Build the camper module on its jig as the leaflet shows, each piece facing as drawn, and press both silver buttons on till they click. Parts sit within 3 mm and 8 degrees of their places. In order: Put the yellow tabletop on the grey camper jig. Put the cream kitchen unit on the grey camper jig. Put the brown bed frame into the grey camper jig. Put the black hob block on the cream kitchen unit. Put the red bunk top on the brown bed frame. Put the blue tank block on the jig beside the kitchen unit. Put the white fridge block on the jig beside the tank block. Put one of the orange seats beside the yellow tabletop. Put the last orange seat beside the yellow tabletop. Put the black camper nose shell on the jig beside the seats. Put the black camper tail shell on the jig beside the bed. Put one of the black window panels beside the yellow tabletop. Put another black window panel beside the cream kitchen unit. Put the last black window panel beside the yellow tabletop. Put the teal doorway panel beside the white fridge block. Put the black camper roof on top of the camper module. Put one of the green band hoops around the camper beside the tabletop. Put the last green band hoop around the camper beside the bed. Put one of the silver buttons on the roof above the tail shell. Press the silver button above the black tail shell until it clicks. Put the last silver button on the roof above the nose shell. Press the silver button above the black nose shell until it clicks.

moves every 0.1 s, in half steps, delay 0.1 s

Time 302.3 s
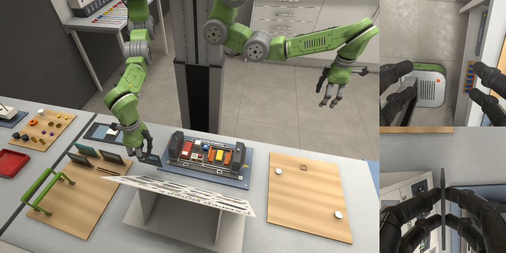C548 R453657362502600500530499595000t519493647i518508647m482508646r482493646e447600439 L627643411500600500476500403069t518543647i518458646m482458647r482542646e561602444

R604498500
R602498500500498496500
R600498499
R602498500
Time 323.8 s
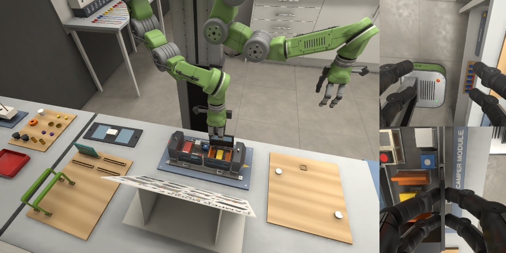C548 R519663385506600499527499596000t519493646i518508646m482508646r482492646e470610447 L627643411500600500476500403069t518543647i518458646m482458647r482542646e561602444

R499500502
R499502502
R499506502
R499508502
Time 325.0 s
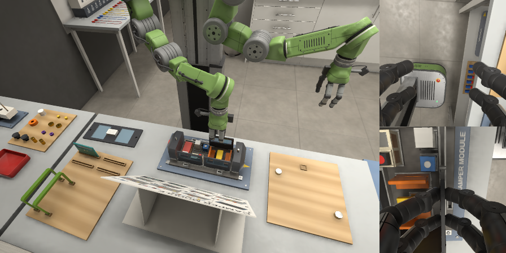C548 R520667385500600501527499596000t519493646i518508646m482508646r482492646e473609446 L627642411500600499476500403069t518543647i518458646m482458647r482542646e561602444

hold
R497498501
Rt500510495i500486493m500486493r500514493
Rt500503498i500495498m500495498r500505498
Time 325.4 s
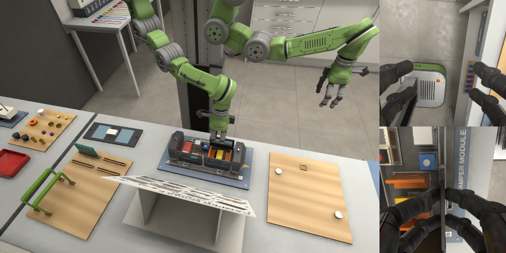C548 R520668385500600501527499596000t519493646i518508646m482508646r482492646e473609445 L627643411500600500476500403069t518543647i518458646m482458647r482542646e561602444

R499500502t500499500i500501500m500501500r500499500
Rt500499500i500501500m500501500r500499500
Rt500499500i500502500m500501500r500498500
R498500504t500498500i500502500m500502500r500498500
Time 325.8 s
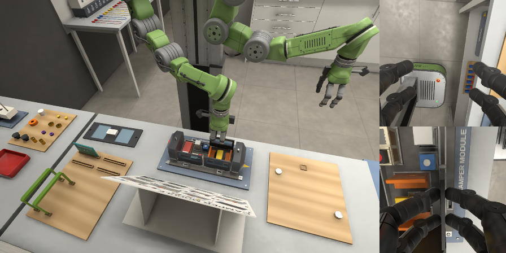C548 R520668384500600501527499596004t519490646i518511647m482510647r482490646e473609445 L627643411500600500476500403069t518543647i518458646m482458647r482542646e561602444

R498496504t500496500i500503500m500503500r500497500
R498486504t500497500
R495474502t500498500m500502500
R480460502t500497500i500503500m500504500r500496500
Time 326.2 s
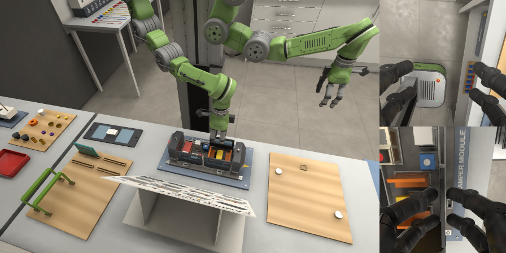C548 R520665385500600500527500596010t519487646i518513647m482513647r482487646e473609446 L627643411500600500476500403069t518543647i518458646m482458647r482542646e561602444

R460452503t500497500i500503500
R431462504
R405476503
R394488503
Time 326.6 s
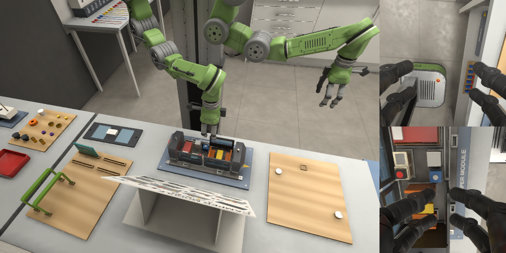C548 R503657385501600500527500596016t519484646i518516647m482516647r482484646e465609449 L627643411500600500476500403069t518543647i518458646m482458647r482542646e561602444

R393496502502502501500
R393500502
R394500503
R393500502
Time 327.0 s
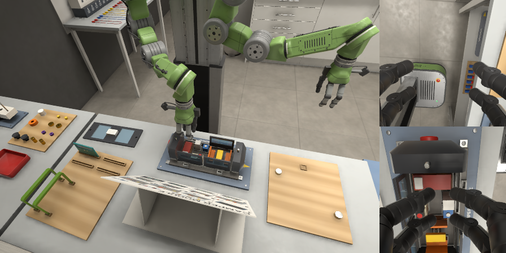C548 R481657385501600500528499596016t519484646i518516647m482516647r482484646e455610455 L627643411500600500476500403069t518543647i518458646m482458647r482542646e561602444

R393500502501502503500
R393500502
R393500502
R393500502499500502500
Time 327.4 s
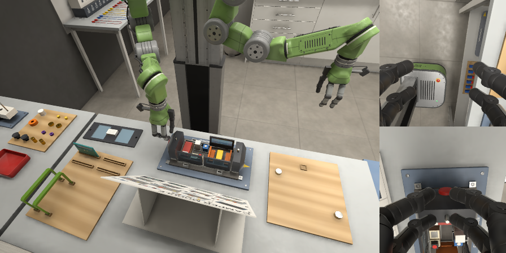C548 R461657385501600501529499596016t519484646i518516647m482516647r482484646e448610459 L627643411500600500476500403069t518543647i518458646m482458647r482542646e561602444

R393500502
R394500503499502502500
R394500503
R394500503
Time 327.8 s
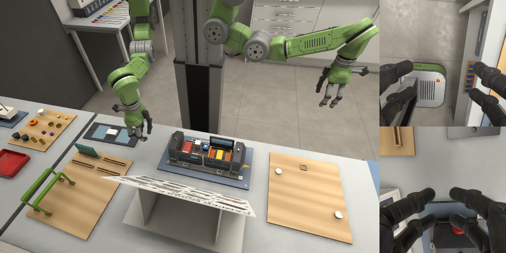C548 R438657385501600500529500596016t519484646i518516647m482516647r482484646e442610461 L627643411500600500476500403069t518543647i518458646m482458647r482542646e561602444

R394500503
R393500502499502502500
R394500503
R394498503
